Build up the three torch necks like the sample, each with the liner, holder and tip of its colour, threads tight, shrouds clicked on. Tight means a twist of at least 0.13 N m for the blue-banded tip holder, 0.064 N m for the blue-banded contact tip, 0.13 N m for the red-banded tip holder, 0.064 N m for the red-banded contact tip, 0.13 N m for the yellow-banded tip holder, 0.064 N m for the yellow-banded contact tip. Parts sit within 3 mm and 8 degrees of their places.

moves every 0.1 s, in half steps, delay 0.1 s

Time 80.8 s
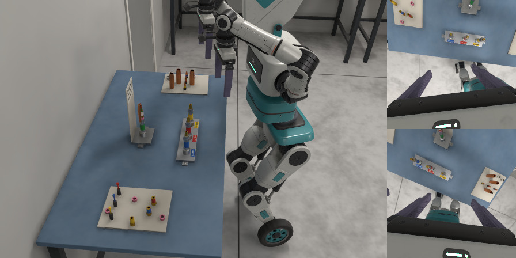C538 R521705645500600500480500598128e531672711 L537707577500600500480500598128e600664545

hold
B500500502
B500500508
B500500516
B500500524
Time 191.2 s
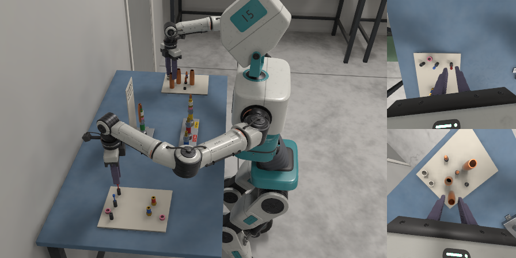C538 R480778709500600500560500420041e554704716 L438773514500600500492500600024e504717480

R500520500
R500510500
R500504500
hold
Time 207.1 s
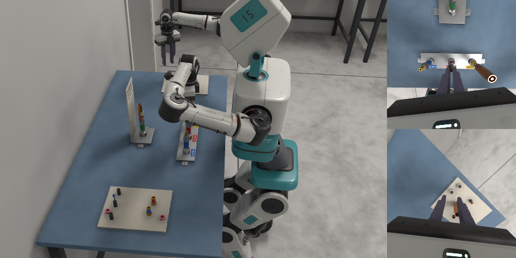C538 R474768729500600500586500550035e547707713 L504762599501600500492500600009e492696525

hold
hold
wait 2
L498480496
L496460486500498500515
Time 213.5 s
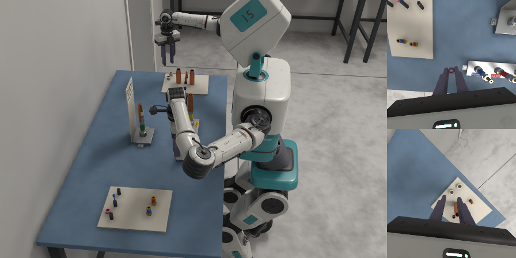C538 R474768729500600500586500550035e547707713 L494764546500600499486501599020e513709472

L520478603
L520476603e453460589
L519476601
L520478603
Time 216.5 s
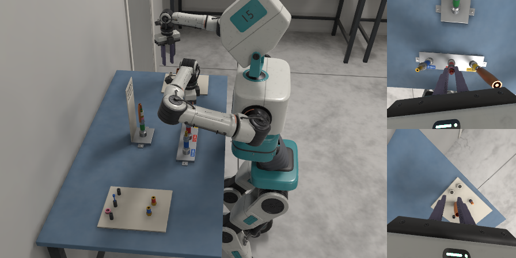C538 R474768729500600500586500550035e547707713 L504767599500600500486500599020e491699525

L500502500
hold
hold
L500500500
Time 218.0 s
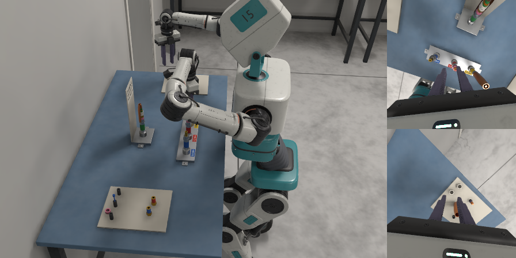C538 R474768729500600500586500550035e547707713 L502753593500600500455500589033e494691520

L470520408500464500503
L469528407499464498495
L471528406499464498500
L469528407498462501500e536524414
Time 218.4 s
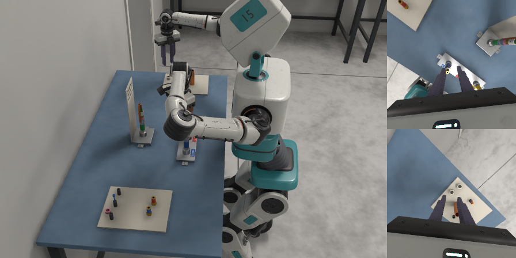C538 R474768729500600500586500550035e548707713 L495757572500600501432500573036e498695500

L469528407498462501505e541524420
L469528407498464501500e543528426
L471528406497464499500
L471528406497464499500
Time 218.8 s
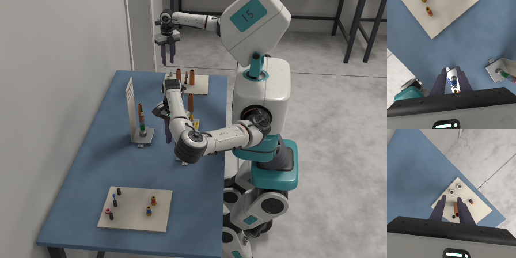C538 R474768729500600500586500550035e548707713 L489763551500600501414499551031e507701481

L469528407498464501500
L469530407498464501500
L469528407498462501500
L469528407498462501500
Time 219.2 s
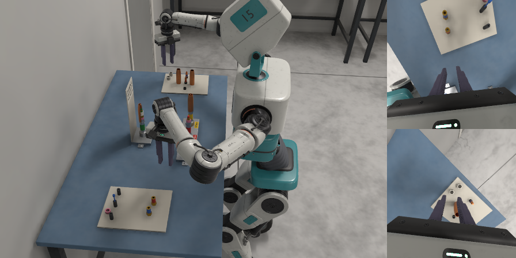C538 R474768729500600500586500550035e548707713 L482769530500600500403500524031e519709467

L469530407498464501500
L471530410500464500500
L473528416500464500500
L479522435498466501500
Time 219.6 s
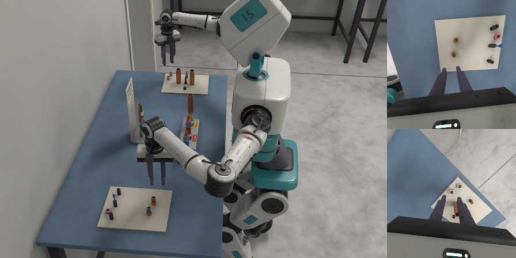C538 R474768729500600500586500550035e548707713 L475776510500600501400500496031e529716460

L486516458498468501500
L491512480498476501500
L498510495498486501500
hold
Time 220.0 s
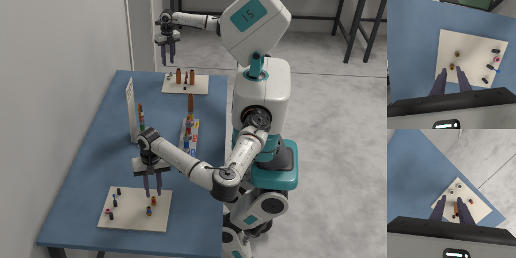C538 R474768729500600500586500550035e548707713 L473780502500600500403500475031e533718458

L500502500500498500500
hold
hold
L498516501
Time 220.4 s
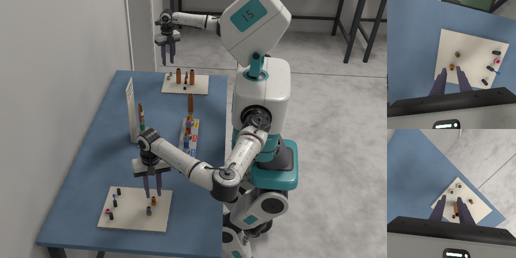C538 R474768729500600500586500550035e548707713 L473780502500600500404500473031e533718458

L498532501
L498536501
L498532501
L498520501
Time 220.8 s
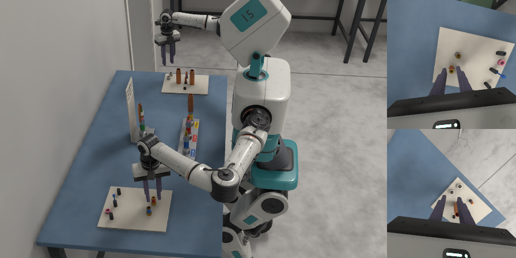C538 R474768729500600500586500550035e548707713 L472787502501600500404501473031e533719458

L500510500
hold
hold
L500500500501500502469
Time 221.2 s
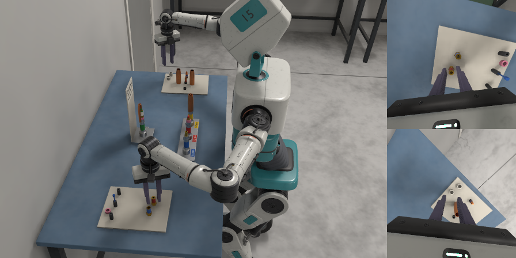C538 R474768729500600500586500550035e548707713 L472789502500600500404500473031e533720458

hold
L500502500
Le496490502
hold
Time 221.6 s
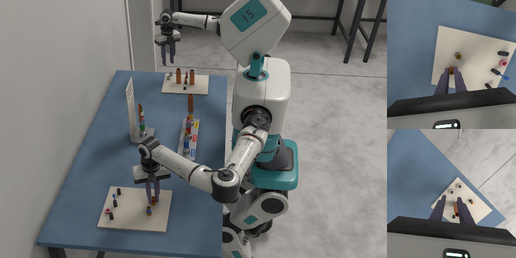C538 R474768729500600500586500550035e548707713 L472789502499600500404500473015e533720457

hold
hold
hold
L502480504499488498500
L506458513499476498500
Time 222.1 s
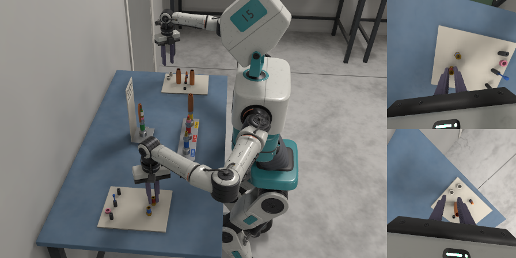C538 R474768729500600500586500550035e548707713 L472788502500600500404500472015e533719458

L511440534500468500500
L519432557500462500500
L526438576500460500500e466468522
L528448586500462500500
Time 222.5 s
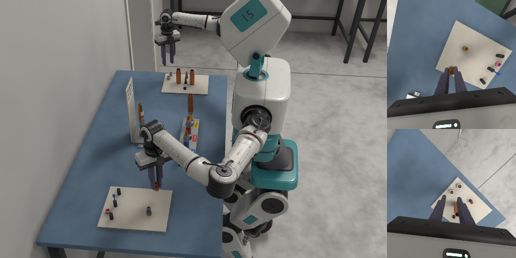C538 R474768729500600500586500550035e548707713 L475775512500600500415500448015e530716459

L529456590500462500500
L531464593502460499500
L532468595502460499500
L531470598502460499500e449456553
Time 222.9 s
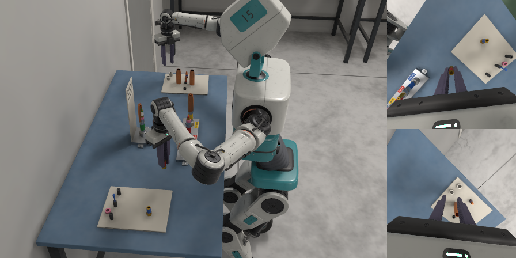C538 R474768729500600500586500550035e547707713 L482766532500600499434499425015e520709466

L531472598502460499500e451452562
L533474597502460499500e453454567
L533474597502460499500
L531472598502460499500
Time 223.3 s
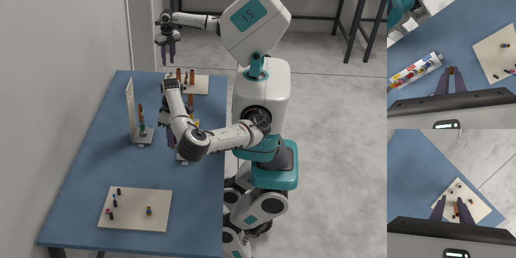C538 R474768729500600500586500550035e548707713 L489760554500600499459499409015e509699479

L531472598502460499500
L532474595500462500500
L533476597500462500500e486450590
L531476598503460501500
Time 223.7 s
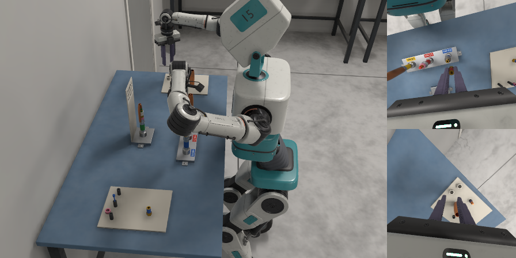C538 R474768729500600500586500550035e548707713 L496754575500600499488499401015e501689498

L529480594503460501500
L528484586502462499500
L522494564502462499500
L514502540503466501500
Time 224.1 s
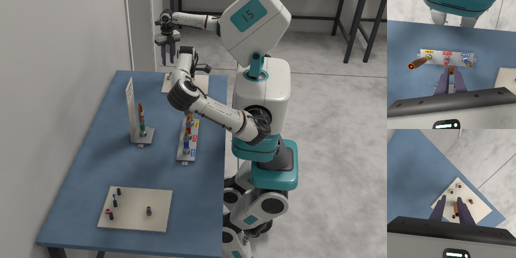C538 R474768729500600500586500550035e548707713 L503750595500600499518499402015e500680519

L506506519503476501500
L501508506500484500500
hold
L500502500500498500500
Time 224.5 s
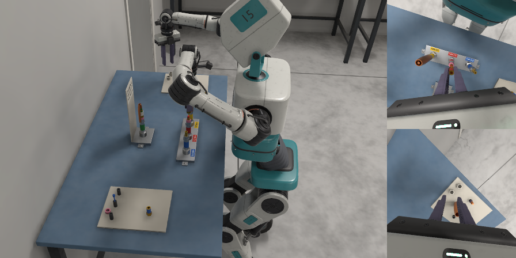C538 R474768729500600500586500550035e548707713 L504751599500600500535500406015e501678524

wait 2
L500500500
hold
L500502500
L500514500
L500528500
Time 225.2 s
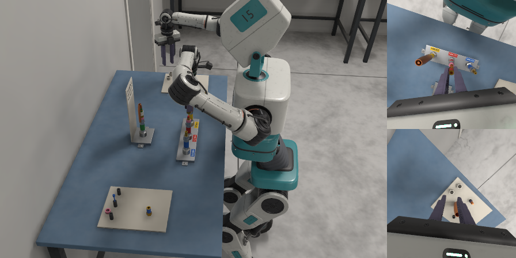C538 R474768729500600500586500550035e548707713 L504752599500600500535500406015e501678524

L499528498
L500522500
L500514500
L500510500
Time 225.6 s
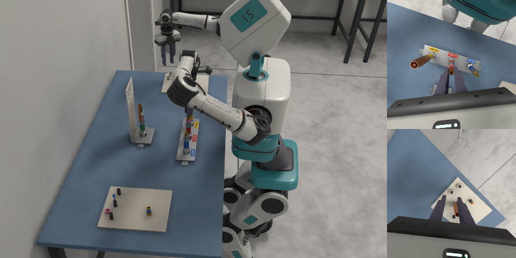C538 R474768729500600500586500550035e548707713 L504757599500600500535500406015e500680525

hold
hold
L500500500
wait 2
L500506500
L500512500500504500500
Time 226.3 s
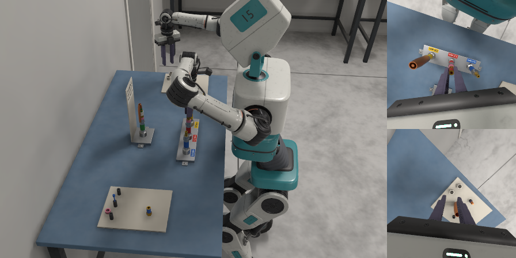C538 R474768729500600500586500550035e548707713 L504758599500600500535500406015e500680525

L500510500500530500500
L500504500500562500500
L500504500500584500500
L500504500500598500500
